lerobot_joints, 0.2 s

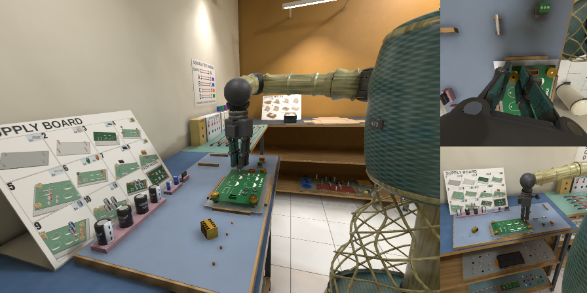R joints 96 36 83 118 -87 -85 -155, 612 -31 77, 0 0 -100, -84 55 0, 18. Torso joints 560. Base. Camera 627 648 300, 7 -97 -24, -100 -6 -5
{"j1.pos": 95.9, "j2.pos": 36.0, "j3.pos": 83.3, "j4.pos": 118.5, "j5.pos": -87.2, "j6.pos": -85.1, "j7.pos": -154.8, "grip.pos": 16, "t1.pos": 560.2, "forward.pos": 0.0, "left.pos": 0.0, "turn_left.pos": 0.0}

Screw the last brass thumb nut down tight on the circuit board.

{"j1.pos": 95.7, "j2.pos": 36.0, "j3.pos": 82.9, "j4.pos": 118.4, "j5.pos": -87.6, "j6.pos": -84.7, "j7.pos": -154.9, "grip.pos": 11, "t1.pos": 560.2, "forward.pos": -0.1, "left.pos": 0.0, "turn_left.pos": 0.0}
